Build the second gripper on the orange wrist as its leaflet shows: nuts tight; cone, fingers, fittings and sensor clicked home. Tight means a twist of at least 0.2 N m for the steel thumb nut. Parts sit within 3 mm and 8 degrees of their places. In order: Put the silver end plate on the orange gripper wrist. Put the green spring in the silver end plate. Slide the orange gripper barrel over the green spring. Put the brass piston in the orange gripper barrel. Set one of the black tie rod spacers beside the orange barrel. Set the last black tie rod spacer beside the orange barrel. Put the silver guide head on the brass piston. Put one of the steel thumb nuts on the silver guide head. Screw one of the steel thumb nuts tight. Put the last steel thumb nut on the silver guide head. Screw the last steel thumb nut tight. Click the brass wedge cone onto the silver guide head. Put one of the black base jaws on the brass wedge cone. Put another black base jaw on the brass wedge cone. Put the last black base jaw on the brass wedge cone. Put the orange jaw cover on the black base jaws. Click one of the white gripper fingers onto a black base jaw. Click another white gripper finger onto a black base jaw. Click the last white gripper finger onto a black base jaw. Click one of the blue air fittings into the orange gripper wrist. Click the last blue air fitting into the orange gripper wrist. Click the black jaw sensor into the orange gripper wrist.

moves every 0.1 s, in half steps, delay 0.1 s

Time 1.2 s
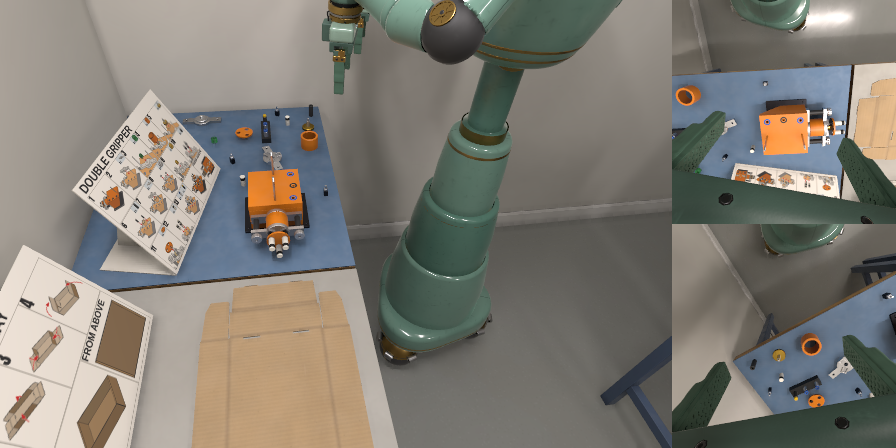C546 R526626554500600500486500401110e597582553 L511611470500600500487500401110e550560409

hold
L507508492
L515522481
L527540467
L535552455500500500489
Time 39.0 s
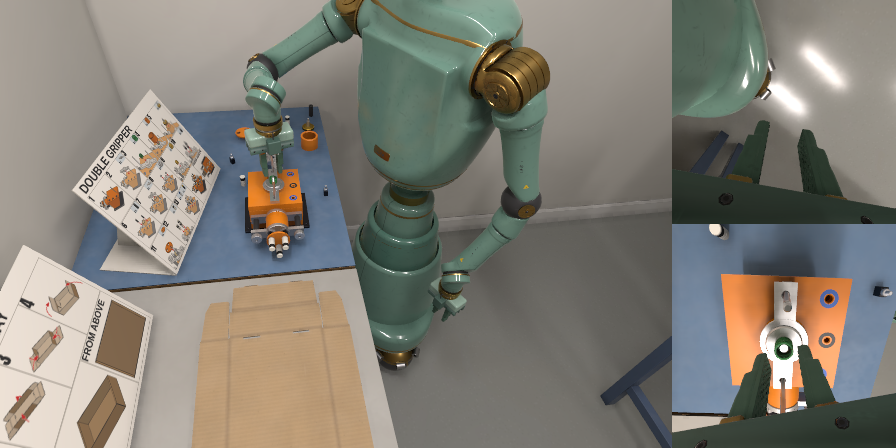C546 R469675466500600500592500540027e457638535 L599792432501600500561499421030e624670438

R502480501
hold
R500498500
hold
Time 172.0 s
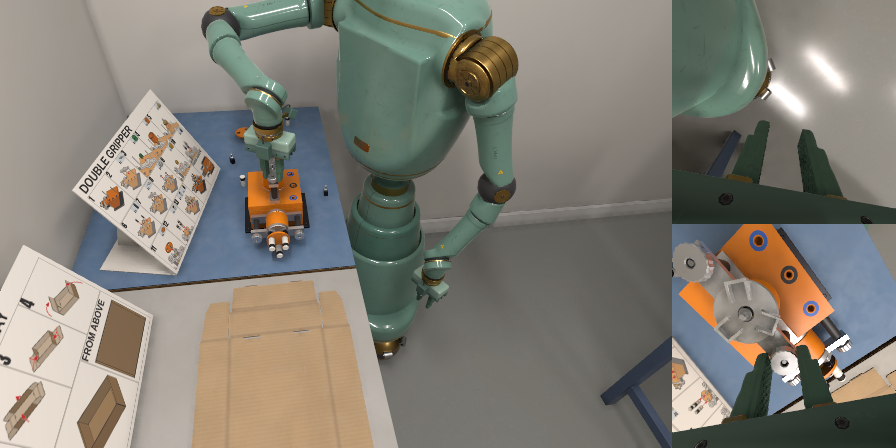C546 R471670453500600501591500459025e437603515 L587792444501600500564499424030e612670451

R504498497498610499500e502478496
R504498497498612499500
R504498497498610499500
R504498497498610499500
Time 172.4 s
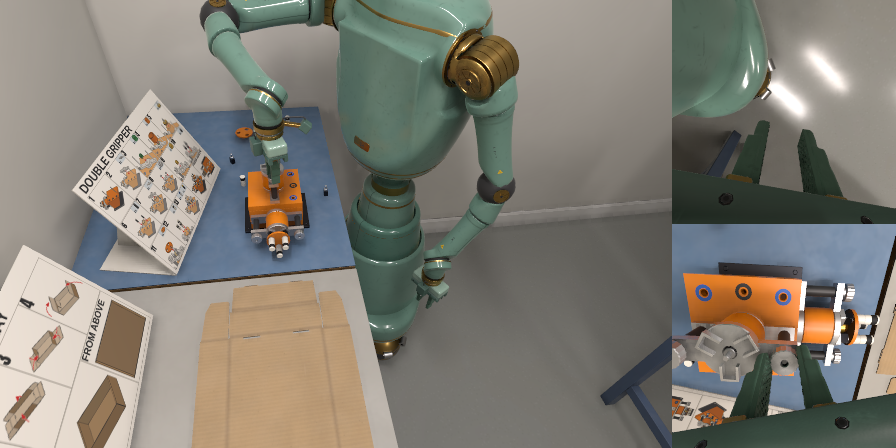C546 R471670453500600500532500405025e438597514 L587792444501600500564499424030e612670451

R504498497500586500500
R503498499500542500500
hold
R503498499
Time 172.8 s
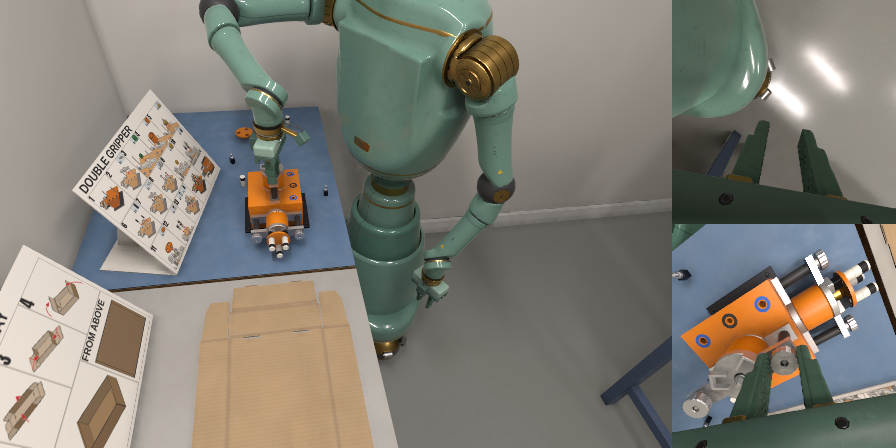C546 R471670453500600500484500401025e438592513 L587792444501600500565499424030e612670451

hold
R503498499500500500510
R503498499500500500508
hold
hold
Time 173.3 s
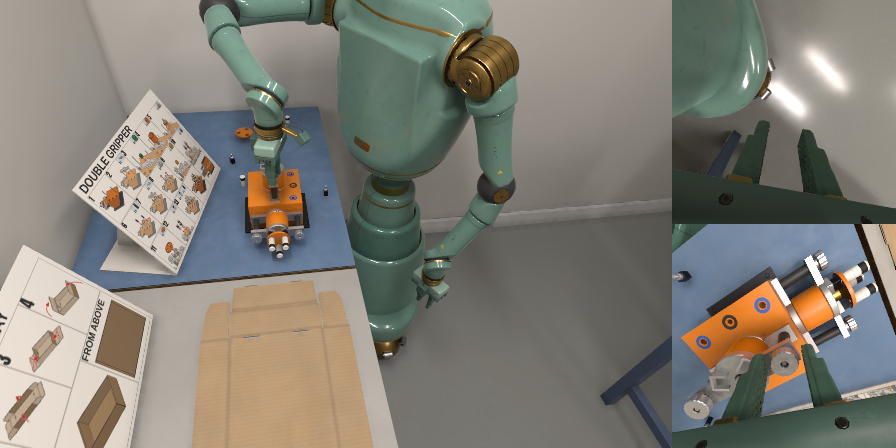C546 R472670452500600500483500401033e438592512 L587792444501600500565499424030e612670451

R500498500500476500500
R499498502500432500500
R499498502500402500500
R500498500500392500500e494534511
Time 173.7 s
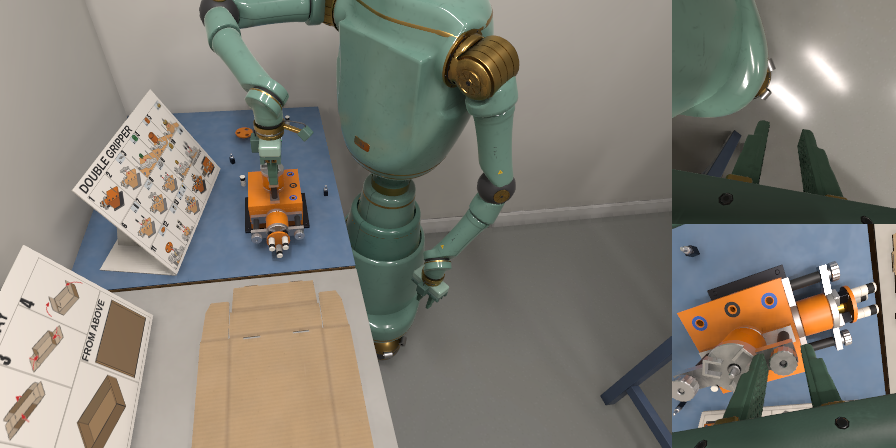C546 R472670452500600500517500401033e438594513 L587792444501600500565499424030e612670451

R500500500500390500500
R500500500500392500500
R500500500500392500500
R499500502500392500500
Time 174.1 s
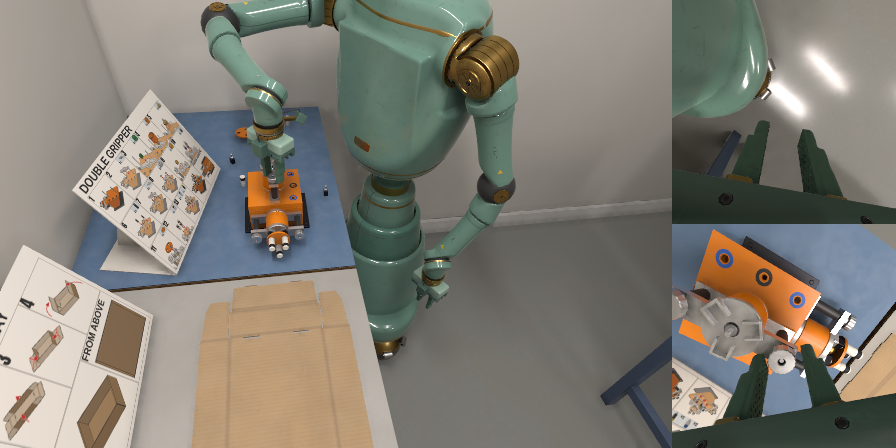C546 R472670452500600500583500445033e437600515 L587792444501600500564499424030e612670451

R499500502500390500500
R502500501499390502500
R502500501499392502500e503532504
R500500500502392501500
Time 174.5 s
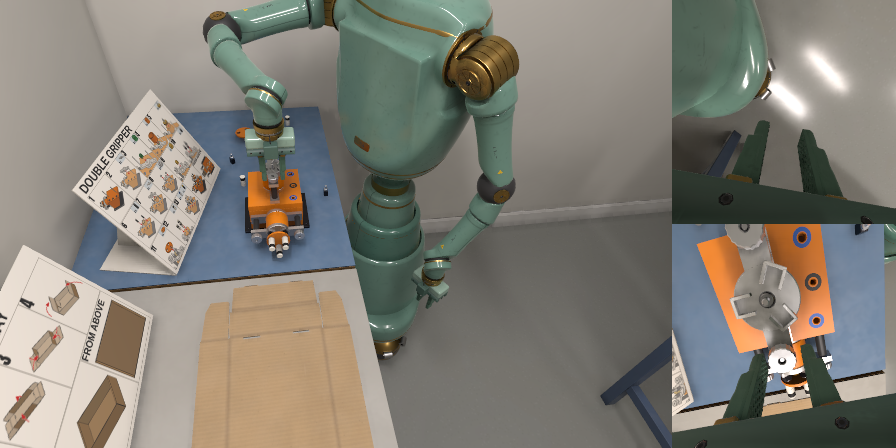C546 R472670453500600500597500524033e437606516 L587792444501600500564499424030e612670451

R500500500502392501500
R500500500500392500500
R502500501500392500500
R500498500500392500500
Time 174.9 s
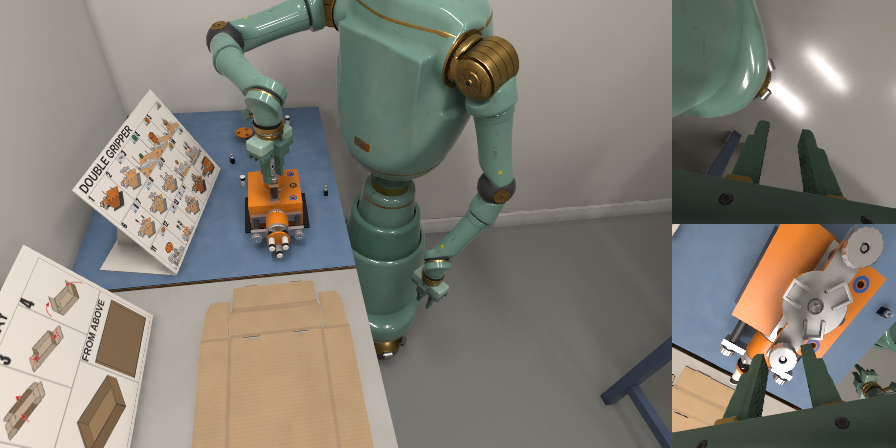C546 R472670452501600500549499587033e438612517 L587792444501600500565499424030e612670451

R500500500500392500500e507532504
R500500500499390502500
R502500501499390502500
R502500501500392500500
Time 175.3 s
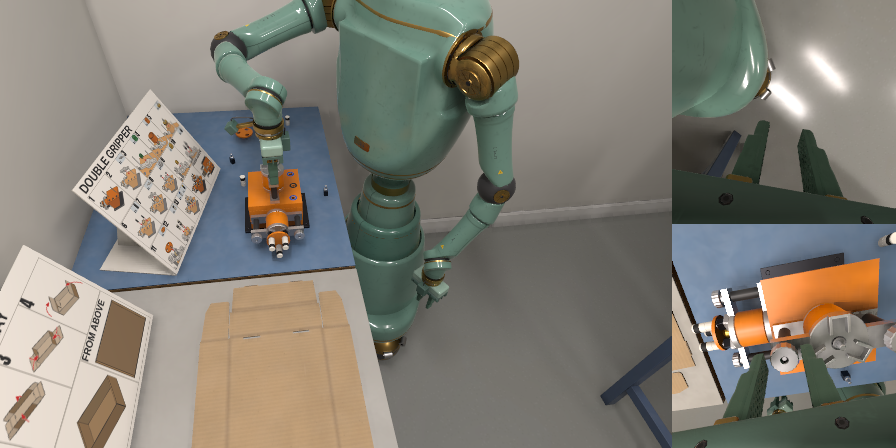C546 R472670452500600500469500595033e439618517 L587792444501600500564499424030e612670451

R500500500500392500500e510530503
R500500500500390500500
R500500500500392500500
R500500500500390500500
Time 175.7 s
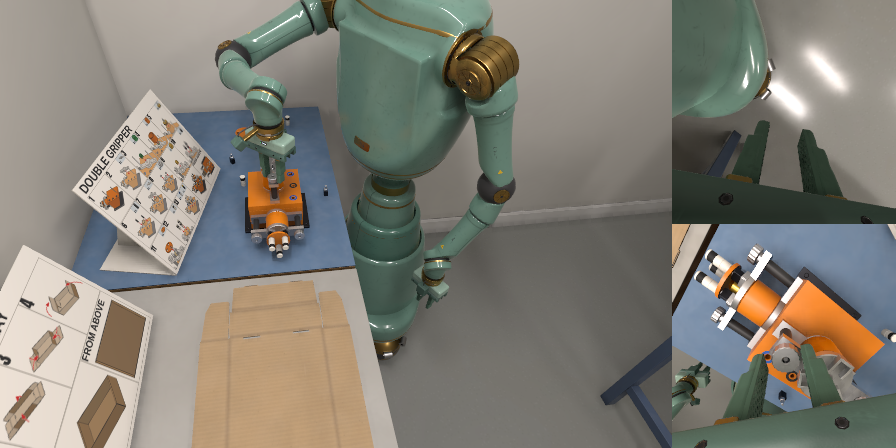C546 R472670452500600500409500542033e441624517 L587792444501600500564499424030e612670451

R500500500499392502500e513532500
R500498500499392502500
R500500500500392500500
R500500500500392500500e518530501
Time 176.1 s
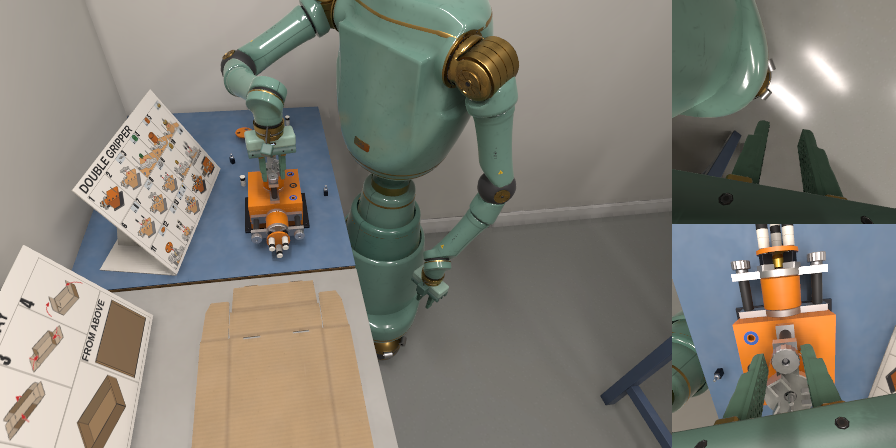C546 R472670452500600500407500463033e444630517 L587792444501600500565499424030e612670451

R501500503500418500467
R502500501500460500500
hold
hold
